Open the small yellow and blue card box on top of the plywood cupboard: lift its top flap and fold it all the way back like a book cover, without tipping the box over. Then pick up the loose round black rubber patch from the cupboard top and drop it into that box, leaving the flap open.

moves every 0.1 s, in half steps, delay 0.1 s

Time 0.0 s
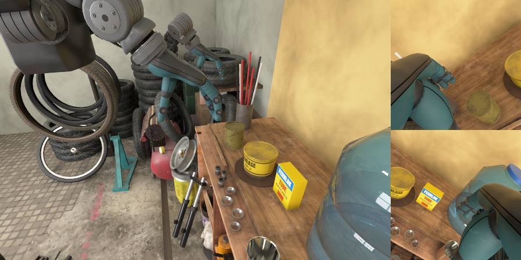C530 R493546347499600500599501514096t515488623i521606624m504606625r487607622e405435339 L512557458500600500401500486096t515512623i521394624m504394625r487393622e443543527

hold
Rt507504501i500503499m500501500
Rt537527501i501509496m500509499r500504499
Rt558557487i503525486m500522495r499513495
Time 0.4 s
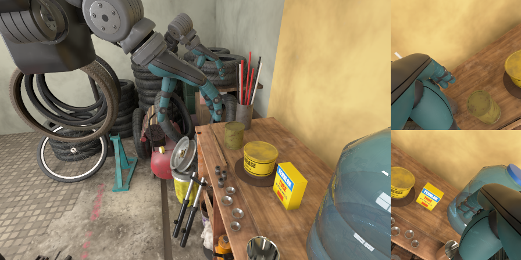C530 R493546347499600500599501514096t517489623i521606624m504606625r487607622e405435339 L512557458500600500401500486096t515512623i521394624m504394625r487393622e443543527

Rt549581466i505530479m500538483r497528485
Rt509586454i504527478m500535479r496530480
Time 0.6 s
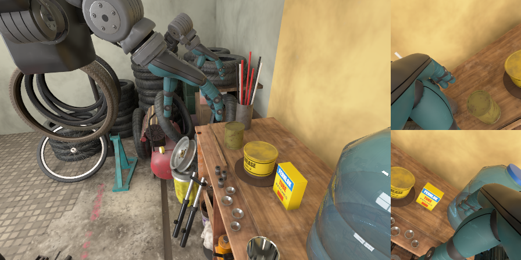C530 R493546347499600500599501514088t554513623i522616620m504617624r487612620e405435339 L512557458500600500401500486096t515512623i521394624m504394625r487393622e443543527

Rt485560465
Ri501505495r498509492
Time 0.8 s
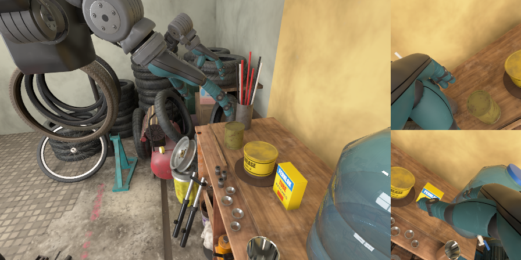C530 R493546347499600500599501514053t580572593i525635607m504645610r485634608e405435339 L512557458500600500401500486096t515512623i521394624m504394625r487393622e443543527

Rt488509497i501502497m501500500
Rt494497506i502494505m501470520r500488510
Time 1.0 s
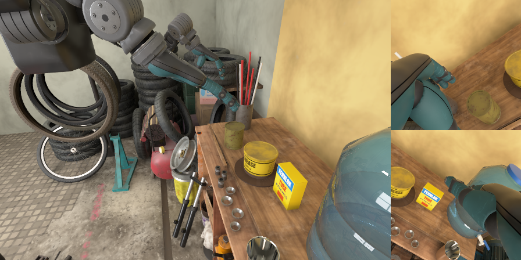C530 R493546347499600500599501514031t563599577i526639602m504652604r483642600e405435339 L512557458500600500401500486096t515512623i521394624m504394625r487393622e443543527

Rt491489513i502484512m501415515r503439521
Rt483483515i503482513m501395473r506402491
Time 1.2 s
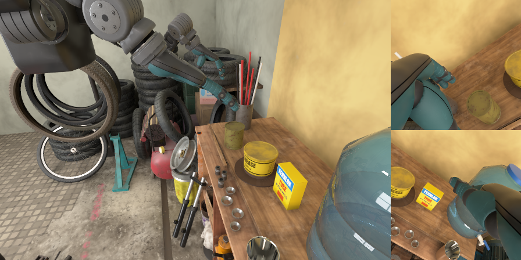C530 R493546347499600500599501514025t559600578i527636605m504644611r483640603e405435339 L512557458500600500401500486096t515512623i521394624m504394625r487393622e443543527

Rt474484512i502481510m501426443r506415449
Rt477494503i501489504r503460440
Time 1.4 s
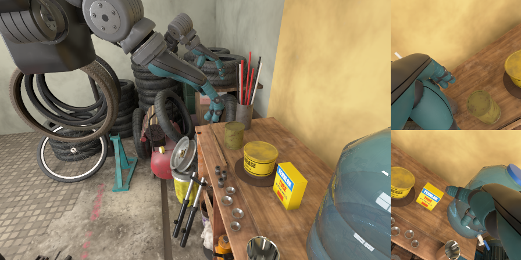C530 R493546347499600500599501514000t555588590i528621617m505565616r487577619e405435339 L512557458500600500401500486096t515512623i521394624m504394625r487393622e443543527

Rt486494500i500491503
Rt494494497i500499499m500500493
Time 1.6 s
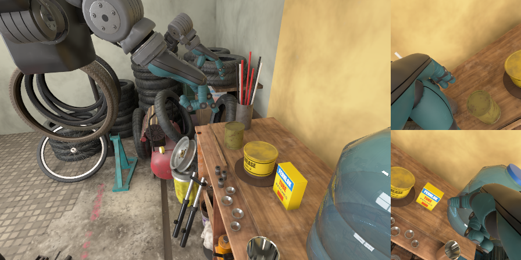C530 R493546347499600500599501514000t539586599i529611622m506539573r490536569e405435339 L512557458500600500401500486096t515512623i521394624m504394625r487393622e443543527

Rt502492498m500501495
Rt501497499 B501500496
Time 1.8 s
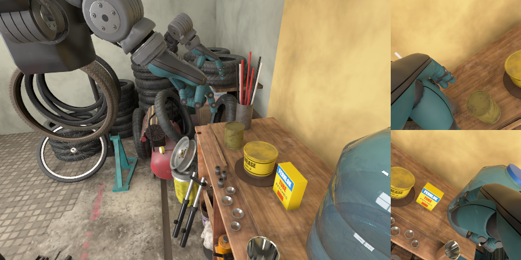C530 R493546347499600500599501514000t532583594i529608622m506539568r490537559e405435339 L512557458500600500401500486096t515512623i521394624m504394625r487393622e443543527

Rt500497500 B505500486
B510500473
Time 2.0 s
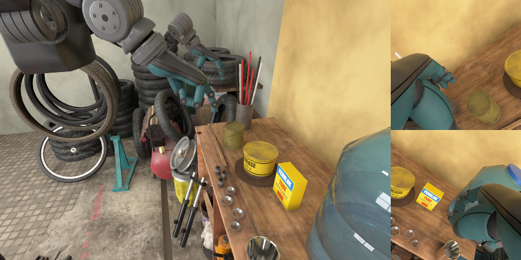C530 R493546347499600500599501514000t533580594i529610621m506540565r490537559e405435339 L512557457500600500401500486096t515512623i521394624m504394625r487393622e443543527

B516500458
B520501446
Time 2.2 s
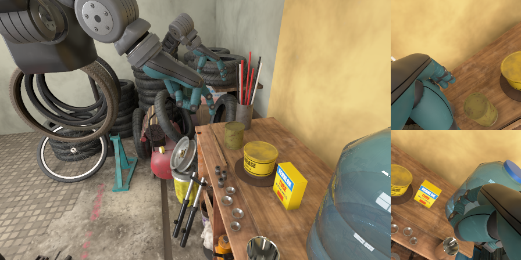C530 R491546343499600500599501510000t533578594i529610621m506540564r490537559e403435339 L513557453500600500401500489096t515512623i521394624m504394625r487393622e447543525

B524502435
B527503427
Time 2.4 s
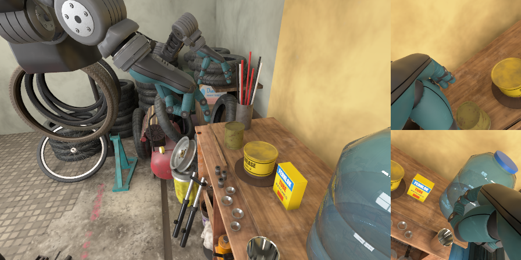C530 R487546336499600500600501503000t533578595i529610621m506540564r490537559e399435338 L517557444500600500400500496096t515512623i521394624m504394625r487393622e456543520

B529504422
B530506419
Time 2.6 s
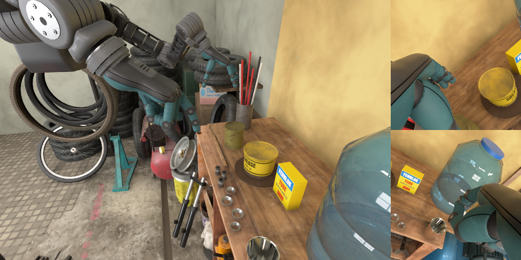C530 R480546326500600500600500493000t533578595i529610621m506540564r490537559e392435337 L521557431500600500400500506096t515512623i521394624m504394625r487393622e468543513

B529508420
B527509423
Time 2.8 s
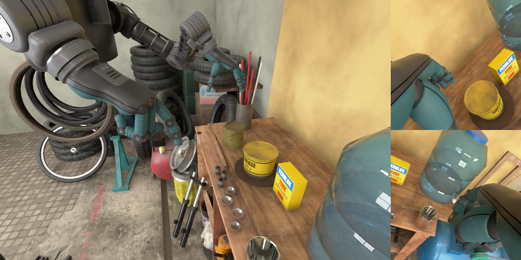C530 R471546317500600500598500482000t533578595i529610621m506540564r490537559e385436338 L524557417500600500402500518096t515512623i521394624m504394625r487393622e480543504

B525510428
B521510436
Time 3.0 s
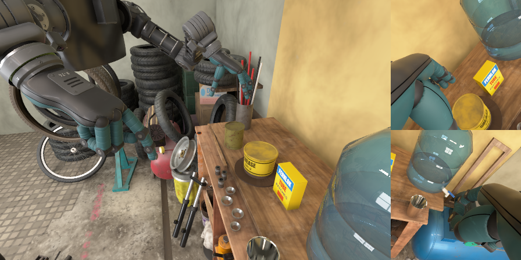C530 R462546310500600500596500471000t533578595i529610621m506540564r490537559e379436340 L525557403500600500404500528096t515512623i521394624m504394625r487393622e492543495

B517509447
B513507460
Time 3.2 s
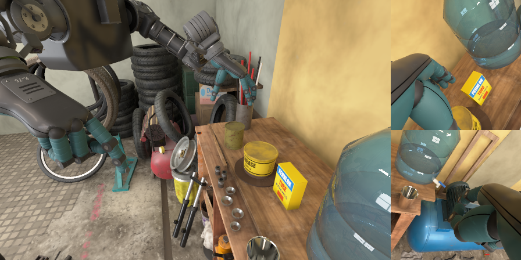C530 R453546306500600500593500462000t533578595i529610621m506540564r490537559e373436344 L525557392500600500407500537096t515512623i521394624m504394625r487393622e500543487

B508505473
hold
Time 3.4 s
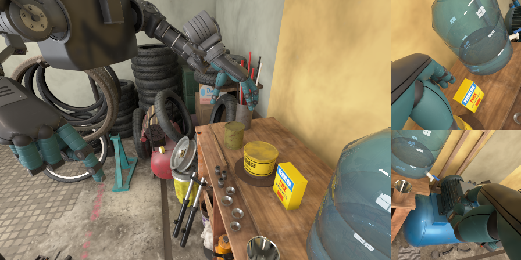C530 R447546303500600500590500457000t533578595i529610621m506540564r490537559e369436346 L524557385500600500410500543096t515512623i521394624m504394625r487393622e505543481

hold
hold
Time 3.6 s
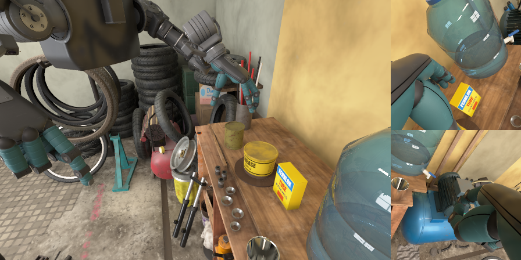C530 R444546303500600500589501455000t533578595i529610621m506540564r490537559e368435347 L523557383500600500411500545096t515512623i521394624m504394625r487393622e507543479

hold
hold
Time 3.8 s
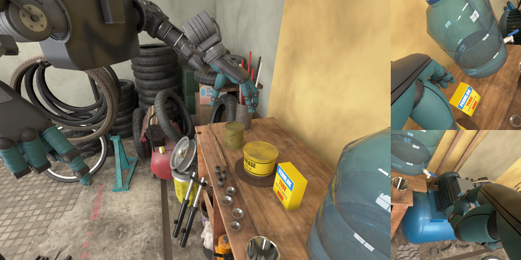C530 R444546303500600500589501455000t533578595i529610621m506540564r490537559e368435347 L523557383500600500411500545096t515512623i521394624m504394625r487393622e506543479

hold
R500504500 L500504500
R500514500e500514500 L500514500e500514500
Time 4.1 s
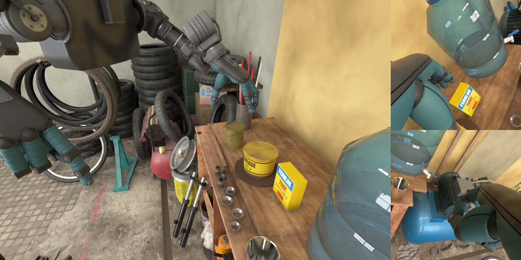C530 R444546303499600500589501455000t533578595i529610621m506540564r490537559e368435347 L523557383500600500411500545096t515512623i521394624m504394625r487393622e506543480

R500532500e500532500 L500532500e500532500
R500548500e500546498 L500548500e500546500
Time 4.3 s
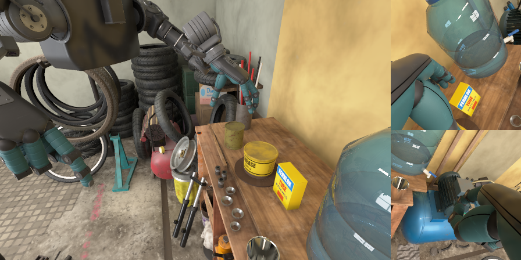C530 R445547303500600500589501455000t533578595i529610621m506540564r490537559e368436347 L523558383500600500411500545096t515512623i521394624m504394625r487393622e506544480

R500556500e504550496 L500556500e498550502
R500554500e504548496 L500554500e498550502
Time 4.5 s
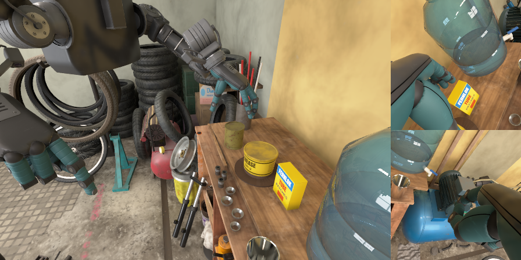C530 R444552303499600500589501455000t533578595i529610621m506540564r490537559e368441347 L523562383500600500411500545096t515512623i521394624m504394625r487393622e506548480

R500548500e502546500 L500548500e498546502
R500544500e500544500 L500542500e500544500
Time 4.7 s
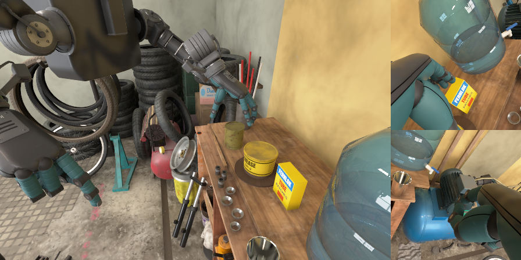C530 R445558303499600500589501455000t533578595i529610621m506540564r490537559e369446346 L523568383500600500411500545096t515512623i521394624m504394625r487393622e506554480

R500540500e498542502 L500540500e500542500
R500530500e495538509 L500530500e502538498
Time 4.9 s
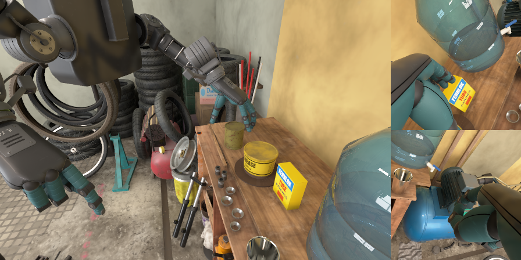C530 R445562303499600500589501455000t533578595i529610621m506540564r490537559e369450346 L523573383500600500411500545096t515512623i521394624m504394625r487393622e506558480

Re495522509 L500514500
hold
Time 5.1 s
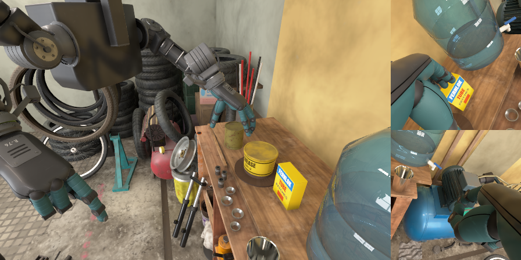C530 R444566303499600500589501455000t533578595i529610621m506540564r490537559e369454347 L523576383500600500411500545096t515512623i521394624m504394625r487393622e506562480

hold
hold
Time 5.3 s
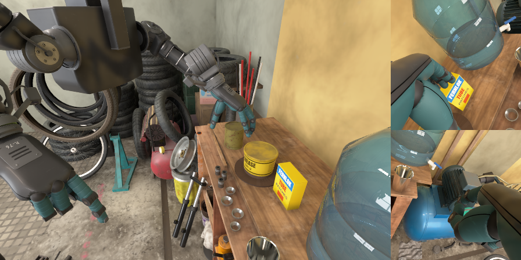C530 R444566303499600500589501455000t533578595i529610621m506540564r490537559e368455347 L523576383500600500411500545096t515512623i521394624m504394625r487393622e507563479

hold
hold
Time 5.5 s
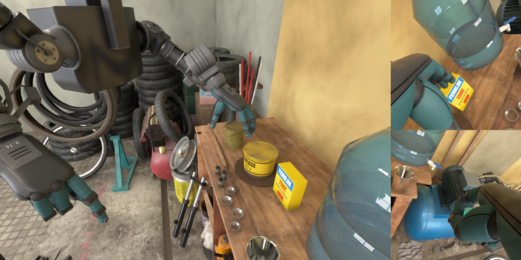C530 R445566303499600500589501455000t533578595i529610621m506540564r490537559e368455347 L523576383500600500411500545096t515512623i521394624m504394625r487393622e506563479

hold
R504502502500498498500
R513506505499496494500
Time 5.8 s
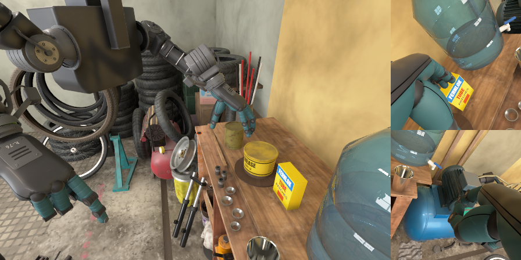C530 R445566303500600500589501455000t533578595i529610621m506540564r490537559e368455347 L523576383500600500411500545096t515512623i521394624m504394625r487393622e506563479

R523508505499494488500
R529510507498492484500
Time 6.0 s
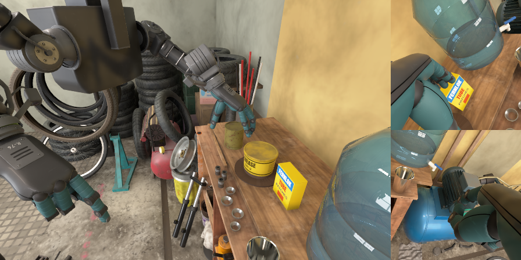C530 R446567303501600500590499456000t533578595i529610621m506540564r490537559e368456346 L523577383500600500411500545096t515512623i521394624m504394625r487393622e506563479

R537512508498490480500
R544514511495490478500
